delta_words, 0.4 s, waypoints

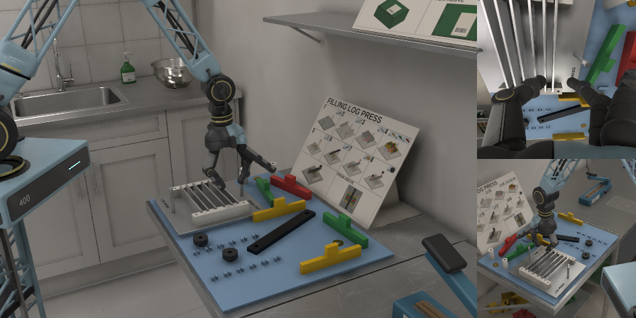R -48 584 1290, 8 100 2, 90 -8 42, 39, tips 0 -32 176, 30 122 160, 0 30 178, -30 122 160. Camera 1489, -2 37 93, 100 4 0

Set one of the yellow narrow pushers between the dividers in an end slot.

R right 131 down 7 near 49 tipleft 2 open 2t500499500i500504496m500501500r500504496
